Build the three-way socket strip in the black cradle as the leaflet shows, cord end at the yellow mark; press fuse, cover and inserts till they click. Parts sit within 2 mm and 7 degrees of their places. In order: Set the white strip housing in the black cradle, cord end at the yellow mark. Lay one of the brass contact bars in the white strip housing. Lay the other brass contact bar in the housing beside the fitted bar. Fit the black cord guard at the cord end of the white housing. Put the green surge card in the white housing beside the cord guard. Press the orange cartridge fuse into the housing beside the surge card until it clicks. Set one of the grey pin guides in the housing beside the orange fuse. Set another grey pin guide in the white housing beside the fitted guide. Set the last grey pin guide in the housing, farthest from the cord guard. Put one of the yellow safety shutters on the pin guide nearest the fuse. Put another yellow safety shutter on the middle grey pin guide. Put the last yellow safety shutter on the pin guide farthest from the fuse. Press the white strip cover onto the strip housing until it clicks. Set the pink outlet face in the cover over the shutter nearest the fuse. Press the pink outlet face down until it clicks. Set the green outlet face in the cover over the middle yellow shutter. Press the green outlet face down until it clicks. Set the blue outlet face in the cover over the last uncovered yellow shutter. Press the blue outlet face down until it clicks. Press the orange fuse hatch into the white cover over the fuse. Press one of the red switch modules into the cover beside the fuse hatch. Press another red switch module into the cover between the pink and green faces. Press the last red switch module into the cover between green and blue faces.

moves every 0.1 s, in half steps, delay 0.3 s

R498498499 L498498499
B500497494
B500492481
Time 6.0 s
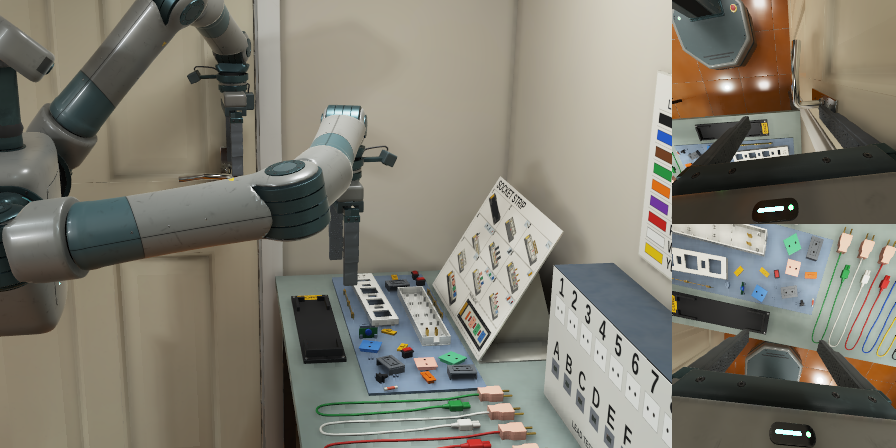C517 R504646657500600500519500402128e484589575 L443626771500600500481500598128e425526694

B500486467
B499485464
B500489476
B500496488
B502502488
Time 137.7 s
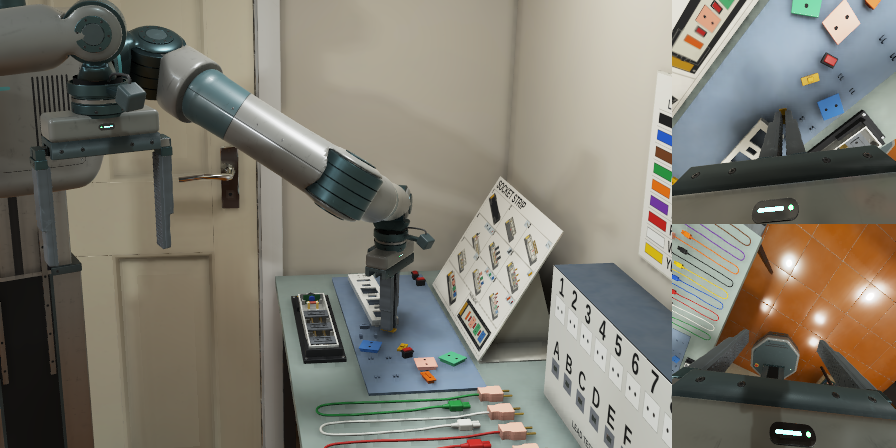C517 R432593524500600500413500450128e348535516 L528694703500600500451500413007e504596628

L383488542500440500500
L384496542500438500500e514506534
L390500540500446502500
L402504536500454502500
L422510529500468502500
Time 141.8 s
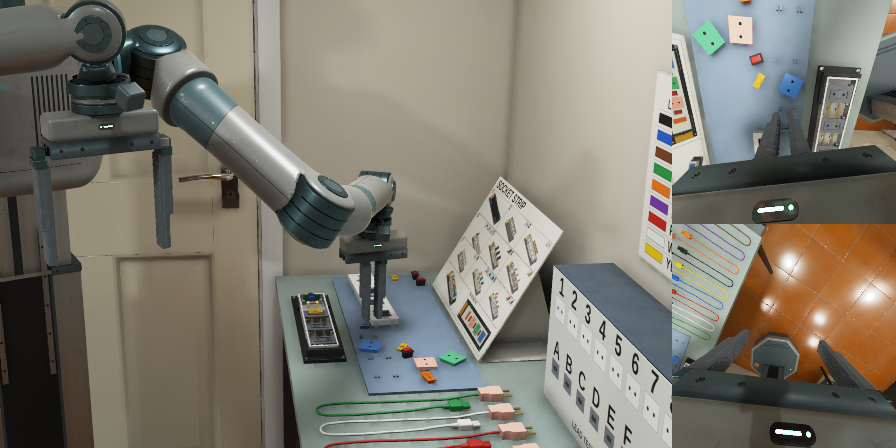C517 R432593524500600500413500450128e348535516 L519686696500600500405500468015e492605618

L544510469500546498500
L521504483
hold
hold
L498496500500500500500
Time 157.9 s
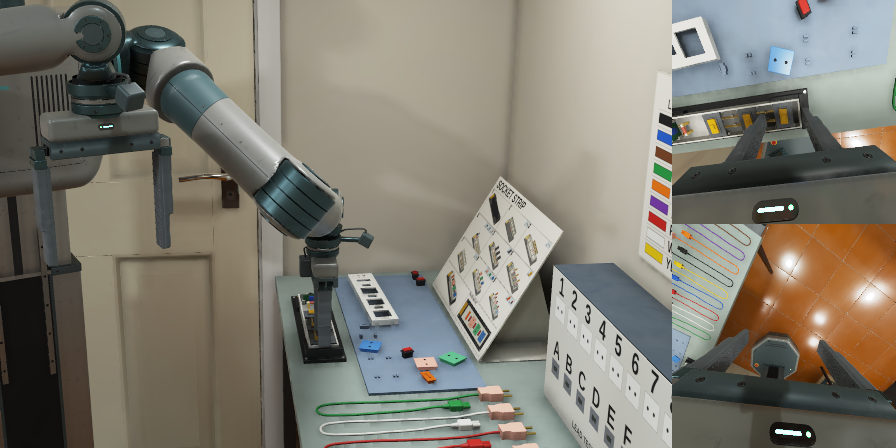C517 R432593524500600500413500450128e348535516 L494690682500600500512500401067e484596603

L535482578500546500500
L546490600500568500500e529570578
L553494611500586500500e524586593
L554496615500596500500e516592601
L553496611500600500500e511588606
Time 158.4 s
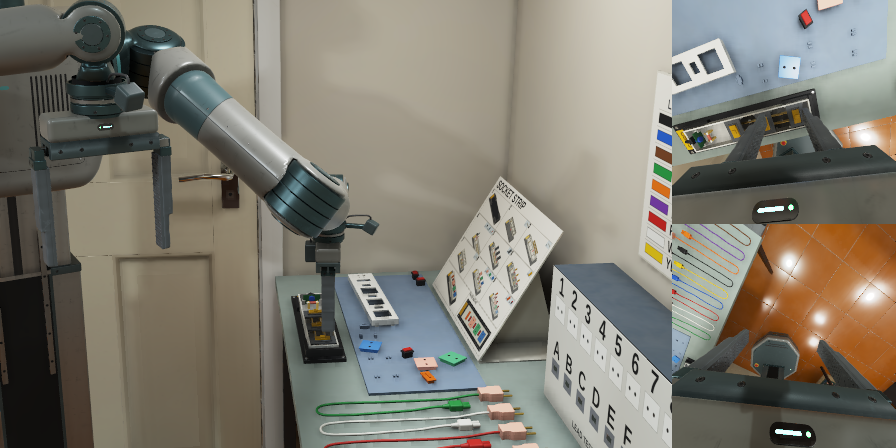C517 R432593524500600500413500450128e348535516 L498685691500600500496500400067e488597608

L551496611500602498500e507584609
L551498611500602498500
L553498611500600498500
L552498609500592498500
L549498602500580498500
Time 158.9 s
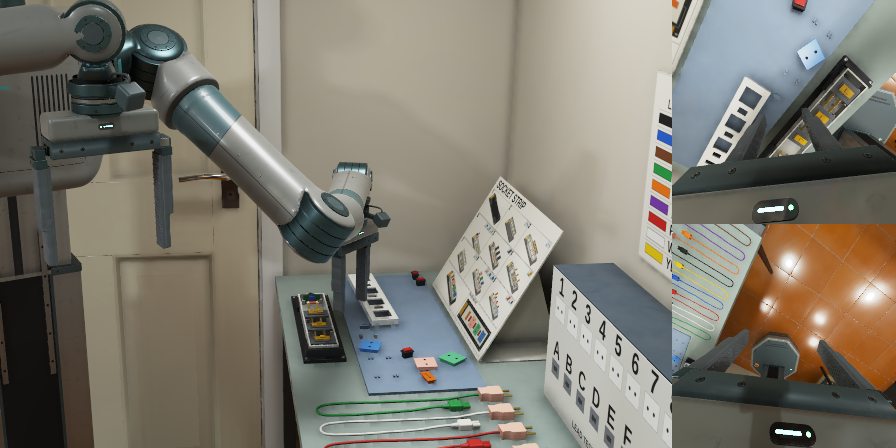C517 R432593524500600500413500450128e348535516 L510685714500600500434500425067e492615629

L540500589500562498500
L532500573501544498500
L519500547501524498500
hold
L502498508
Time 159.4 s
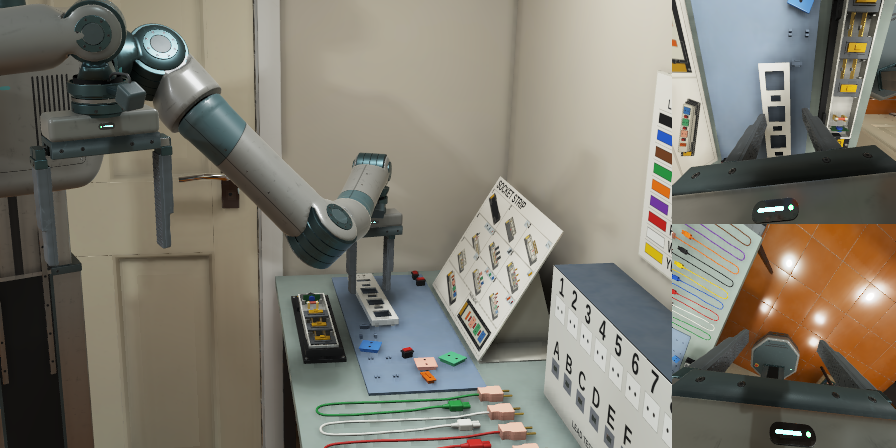C517 R432593524500600500413500450128e348535516 L519685733500600500404499471067e494626653

L498498500500500500500
hold
L498498500
hold
L498504500
L498514500
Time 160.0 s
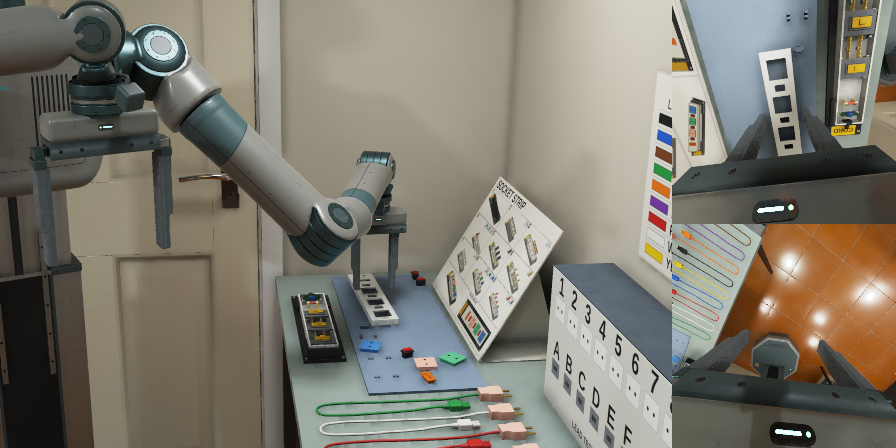C517 R432593524500600500413500450128e348536516 L522685739500600500402500482067e494628660

L498526500500502500500
L499532502
L499534502
L498532500
L498526500
L498518500
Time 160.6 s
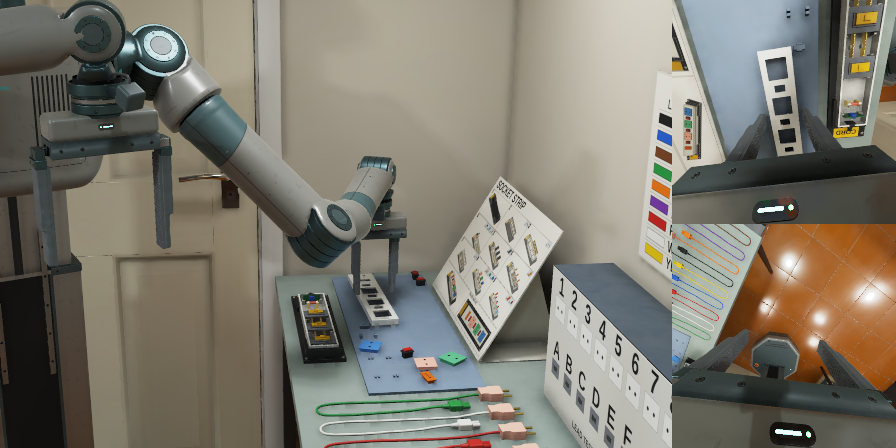C517 R432593524500600500413500450128e348535516 L522689739500600500402500482067e493629660

L498510500
L498504500
hold
hold
hold
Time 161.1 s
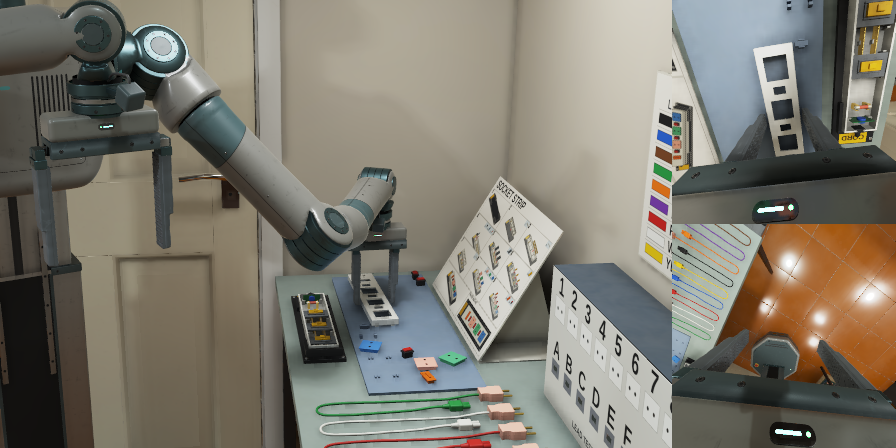C517 R432593524500600500413500450128e348535516 L522694739500600500401500483067e492630660

L498498500500500500483
hold
hold
hold
L496484499
L493460496
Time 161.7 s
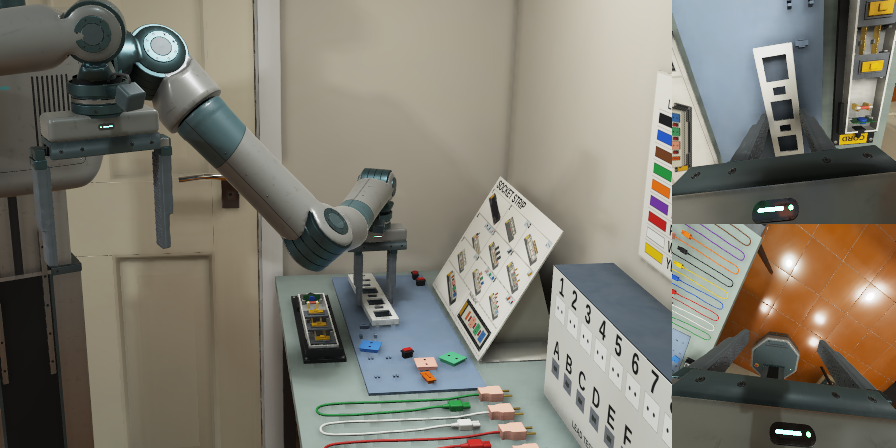C517 R432593524500600500413500450128e348535516 L522695739500600500402500483057e492630660

L478444476
L456440451500502498500
L430454422500504500500e486484407
L416470405500504500500e476484389
L412484397500506500500
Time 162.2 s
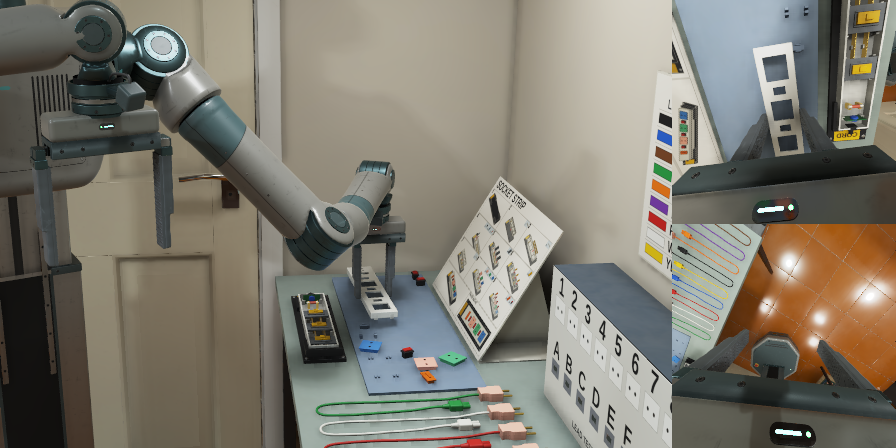C517 R432593524500600500413500450128e348535516 L521689737500600500401500483057e493629659

L410494396
L411500402499506502500
L417502409
L428508422
L446516439
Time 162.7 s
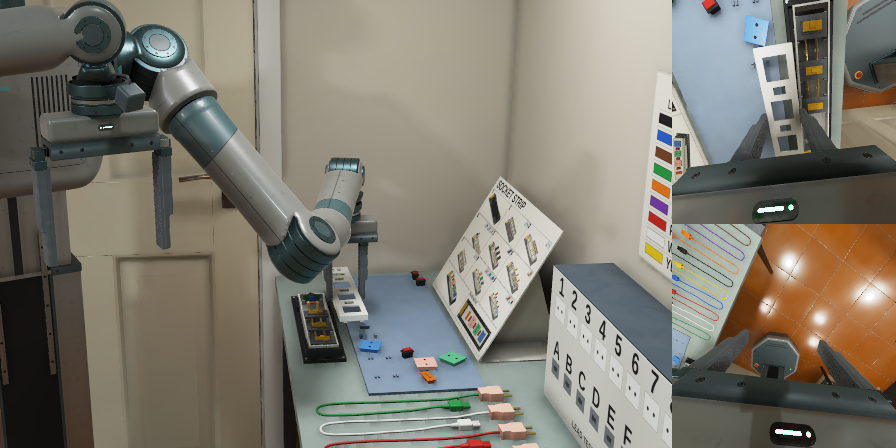C517 R432593524500600500413500450128e348536516 L506684720501600501401501486057e486627638

L464518461
hold
L490506494
hold
L498498500500502500500
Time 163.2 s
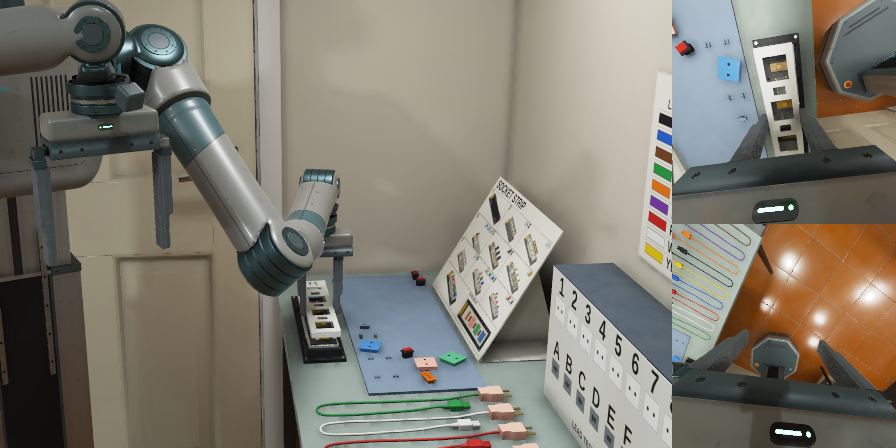C517 R432593524500600500413500450128e348535516 L492687704500600500401500487057e475627623

L498498500
hold
hold
L498500500
L498504500
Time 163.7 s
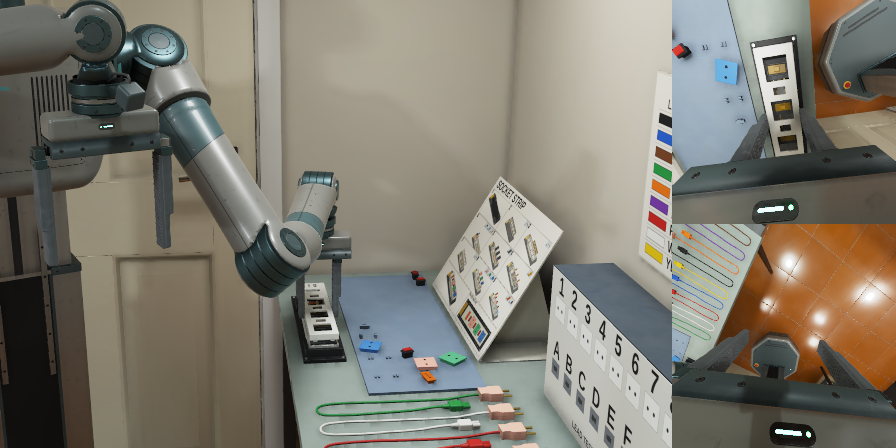C517 R432593524500600500413500450128e348535516 L492688703500600500401500488057e474628622

L498506500
L498508500
L498510500
L498510500
L498508500
hold
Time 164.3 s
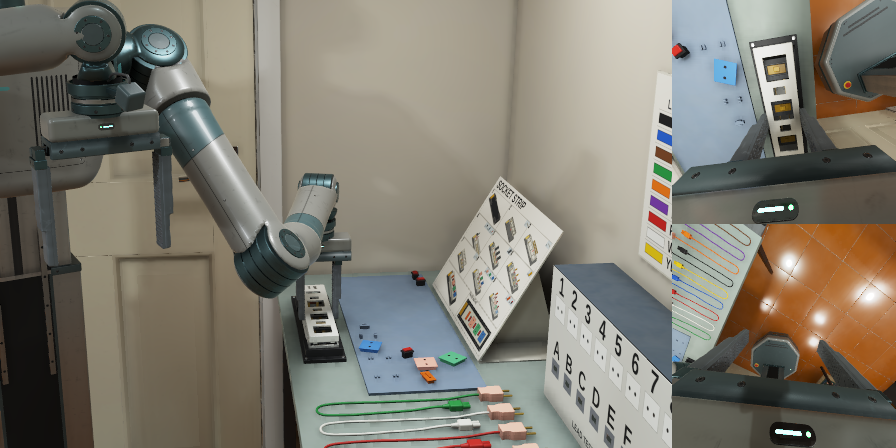C517 R432593524500600500413500450128e348535516 L492689703500600500401500488057e474628622

hold
L498508500
L498516500
L498524500
L498530500
hold
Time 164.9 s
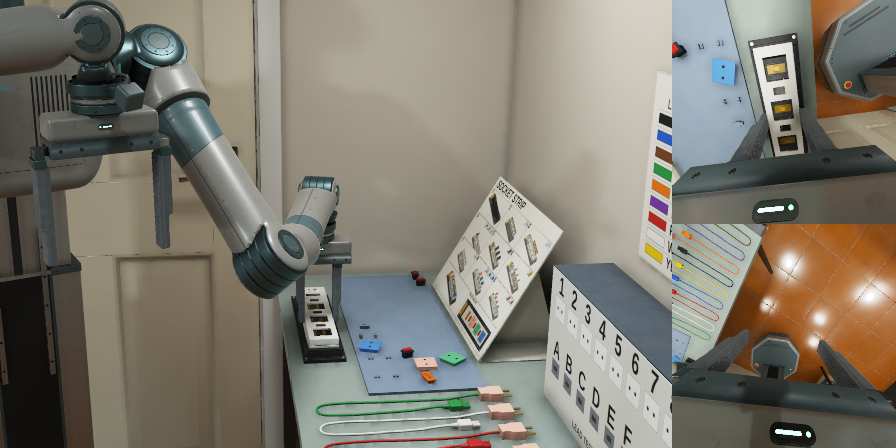C517 R432593524500600500413500450128e348535516 L492690703500600500401500488057e473628622

hold
L498514500
L498504500
L498500500
hold
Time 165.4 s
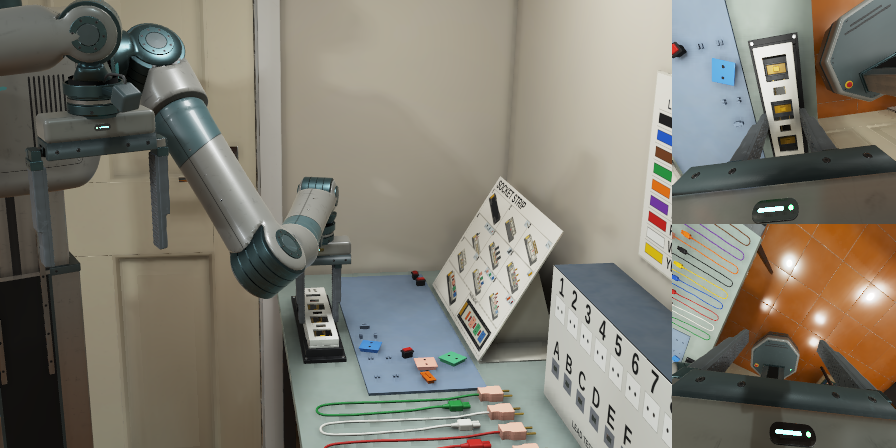C517 R431593524500600500413500450128e348536516 L492690703500600500401500488057e473628622

hold
hold
hold
hold
L496500501498500500510
L496500501498500500508
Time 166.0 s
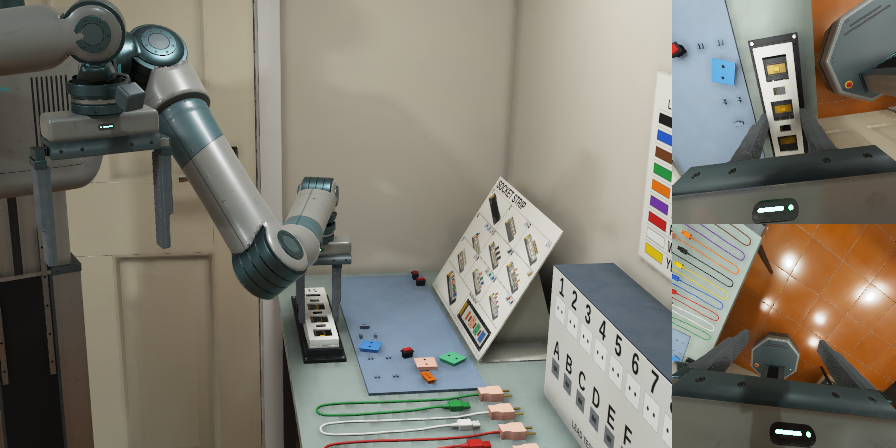C517 R432593524500600500413500450128e348536516 L492690703500600500401500488057e473628621

hold
L498498500500500500500
L498490500
L498476500
L508462492500494500500
L527458477500484500500
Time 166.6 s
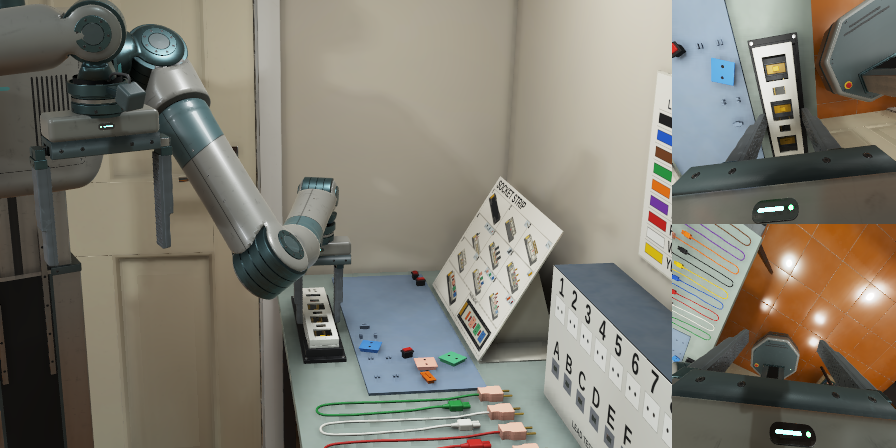C517 R432593524500600500413500450128e348535516 L492691703500600500401500488065e473628622

L553464457500464500500
L578474438500442500500
L594484427500420500500e542392435
L600490421500406500500
L600494419500398498500
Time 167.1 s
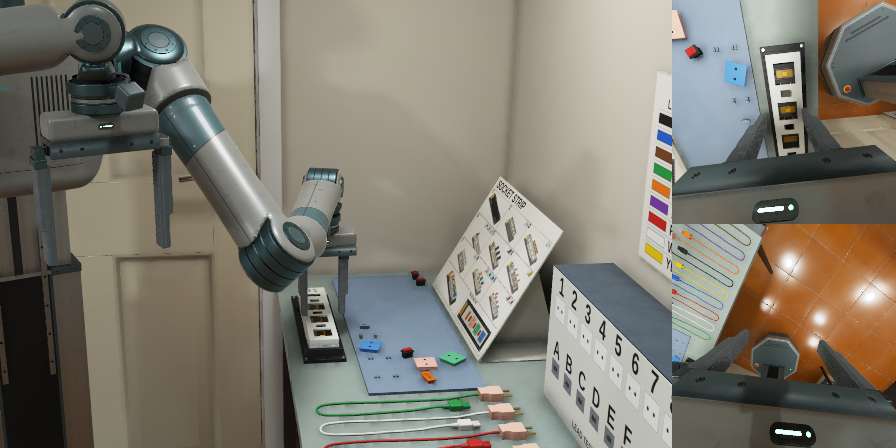C517 R432593524500600500413500450128e348535516 L496685700500600500402500480065e477623619

L600496419500394498500
L600498419500394498500
L600498419502394500500
L600500421502400500500
L595504422502410500500
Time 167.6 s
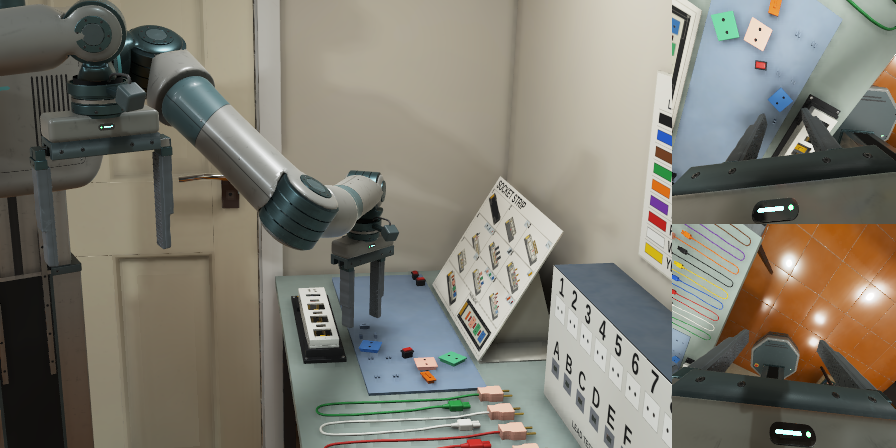C517 R432593524500600500413500450128e348535516 L516683684500600500433499426065e486600608

L583512433500426498500
L565522446500444498500
L545524465500464498500
hold
L507506494500492498500
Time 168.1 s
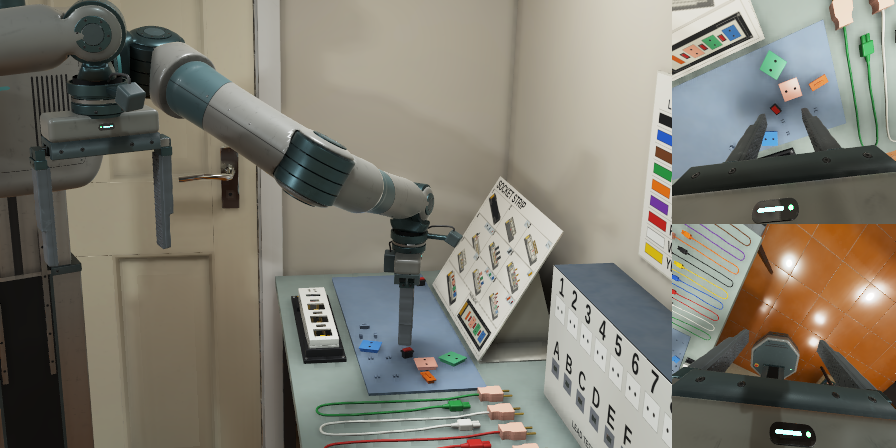C517 R432593524500600500413500450128e348535516 L536684668499600500495500400065e492583605

L500500498
hold
hold
hold
hold
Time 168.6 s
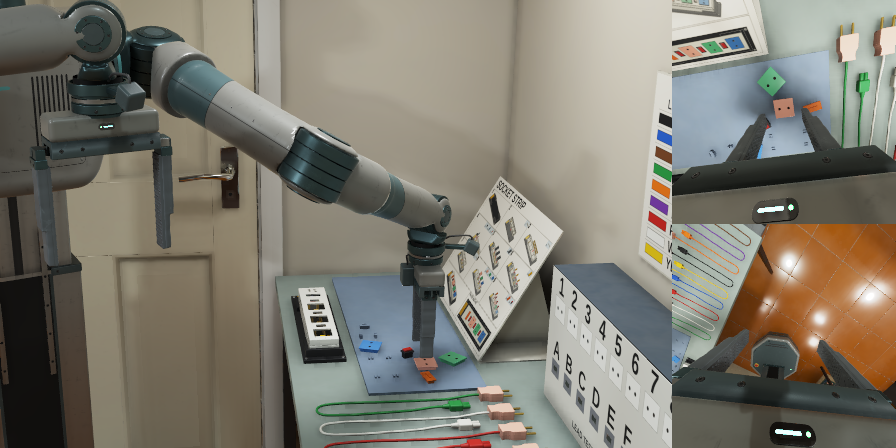C517 R432593524500600500413500450128e348535516 L542687664500600500511500401065e493583605

L502506501500502500483
L507516503
L507524503
L506528501
L502526500
L500524502
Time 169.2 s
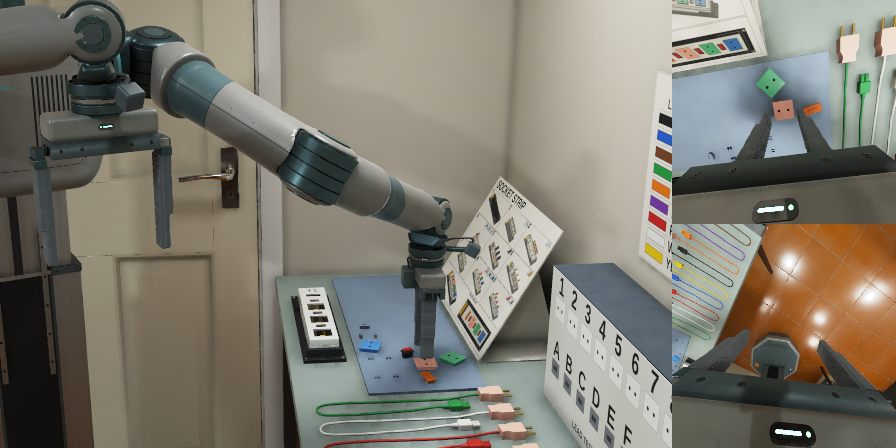C517 R432593524500600500413500450128e348535516 L543689664500600500510500401048e493584606

L499518502
L498512500
L498504500
hold
hold
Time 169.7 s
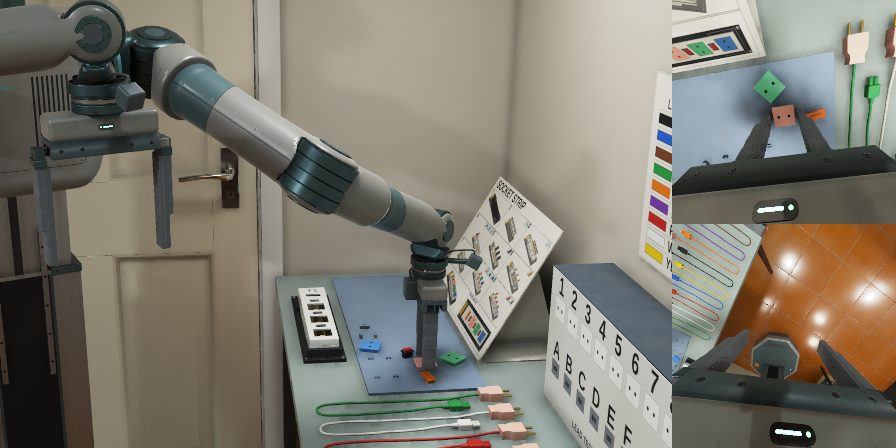C517 R432593524500600500413500450128e348535516 L544694664500600500510500401048e493588608

L498498500500500500485
hold
hold
hold
L497492503
L493470506500504500500
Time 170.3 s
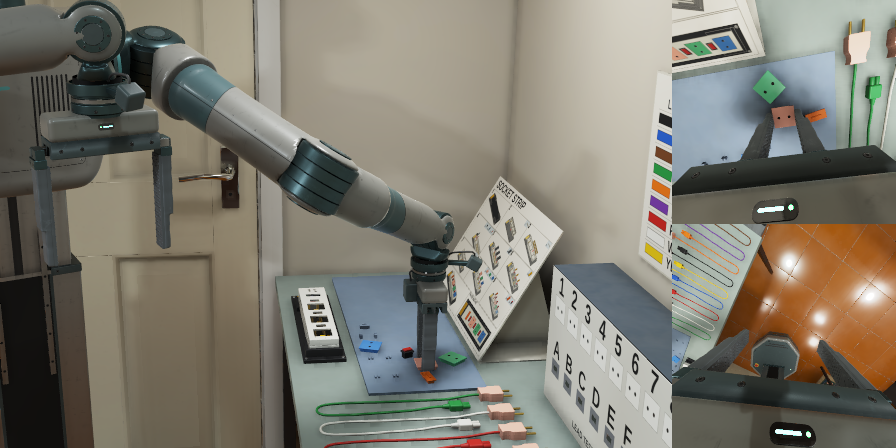C517 R432593524500600500413500450128e348535516 L544695664500600500510500401039e493588608

L486444511500510500500
L463428533500530500500
L436428560500550500500
L411448585500570500500
L400468598500582500500e488550511
L395486603500592500500e485576522
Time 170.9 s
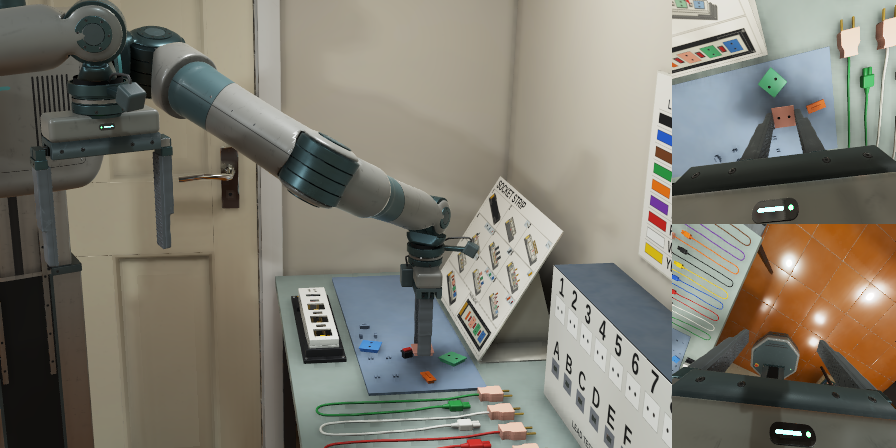C517 R432593524500600500413500450128e348535516 L541687667500600500501500400039e493585606

L393494605500598500500e483592533
L393496605500600500500e481600543
L391498606500600502500e478608555
L391498606500598502500e474614566
L393498603500594502500e470616575
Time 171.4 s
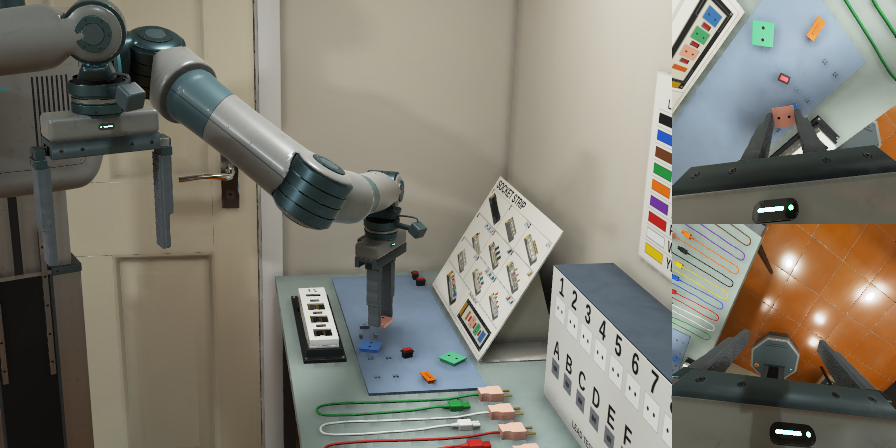C517 R432593524500600500413500450128e348535516 L521682686501600500444500417039e491594609

L398500600500584500500
L407502592500570500500
L423508576500550500500
L443514555500534500500
L466512531
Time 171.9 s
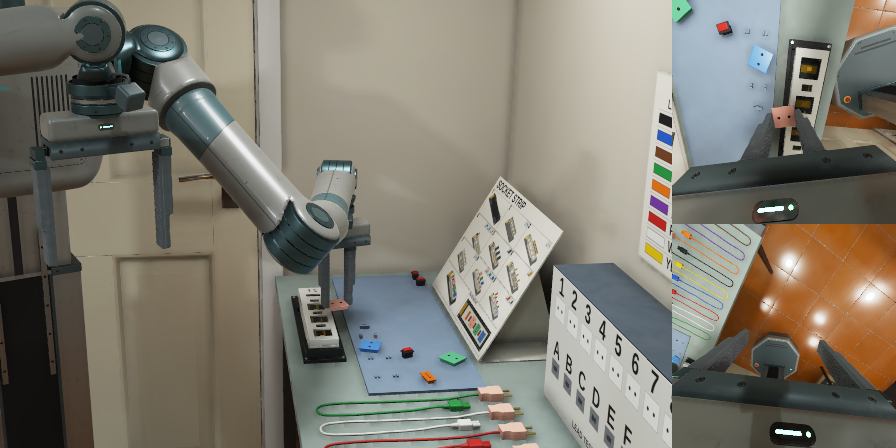C517 R432593524500600500413500450128e348535516 L499682707500600500405500469039e486618623

L483508514
hold
hold
hold
hold
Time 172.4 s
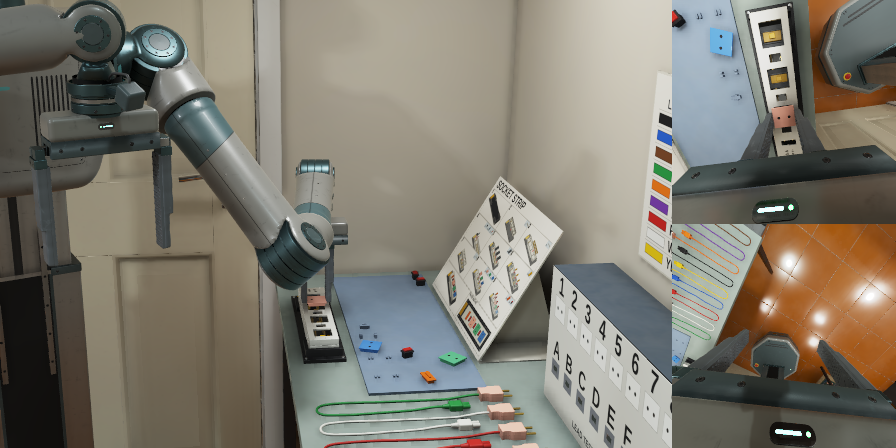C517 R432593524500600500413500450128e348536516 L490685716501600500401501488039e482629634

L498500500
L498504500
L498506499
L498508499
L498508500
L498508500
L496508501
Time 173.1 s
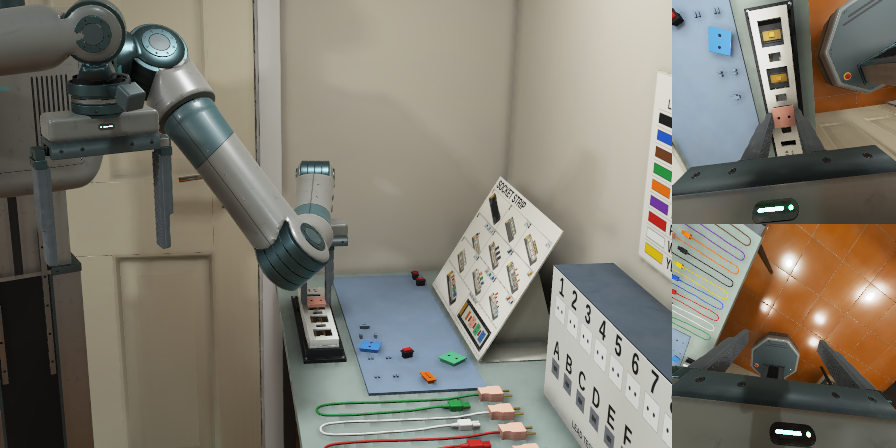C517 R432593524500600500413500450128e348536516 L490685716500600500401500488039e482629634

L496508501
hold
hold
L498500500
hold
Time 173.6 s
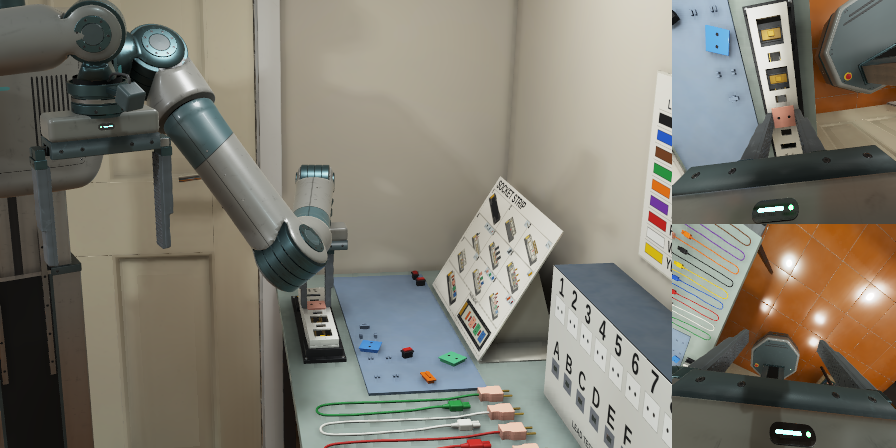C517 R432593524500600500413500450128e348536516 L490687716500600500401500488039e481630633

hold
L498500500500500500510
L498500500500500500507
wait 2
L498496500
L498490500
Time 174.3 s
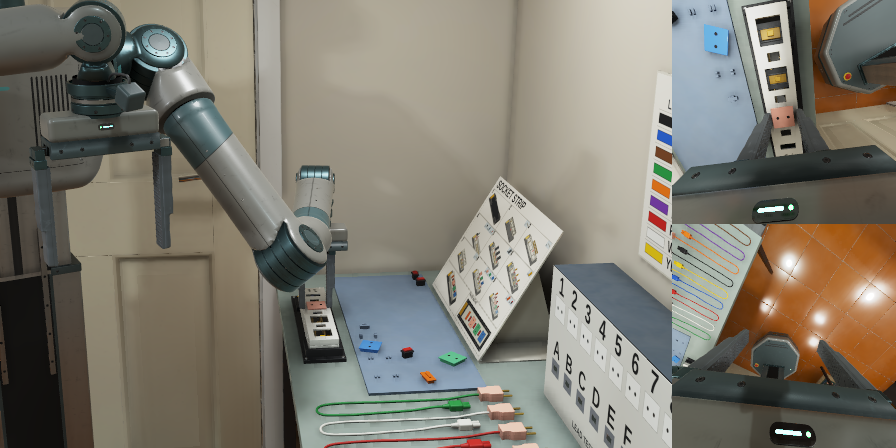C517 R432593524500600500413500450128e348536516 L490688716500600500401500488046e481630633

L498486500
hold
hold
hold
hold
L499498502500500500463
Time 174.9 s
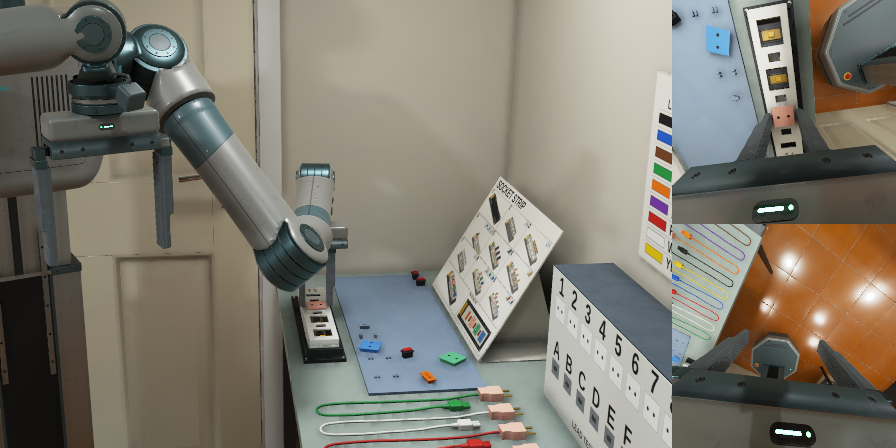C517 R432593524500600500413500450128e348536516 L490686716500600500401500488046e481629633

hold
hold
hold
hold
hold
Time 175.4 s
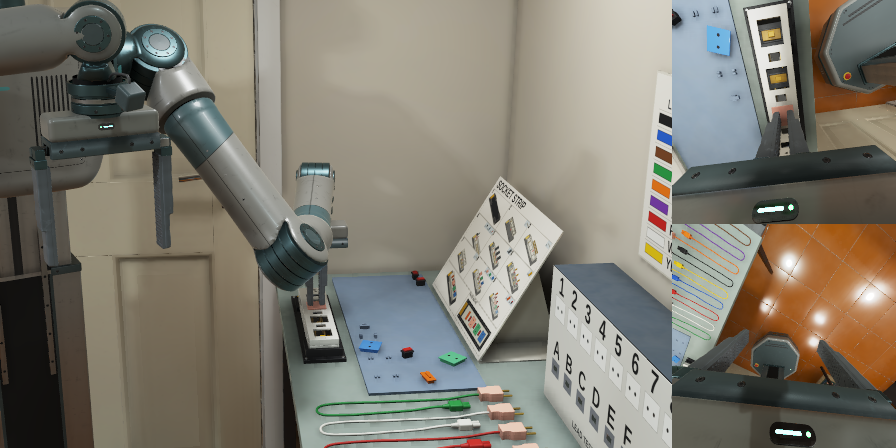C517 R432593524500600500413500450128e348535516 L490686716500600500401500488008e482629633

hold
L498500500
L498506500
L498514500
L496522501
L496528501
L496530501
L498530500
L498522500
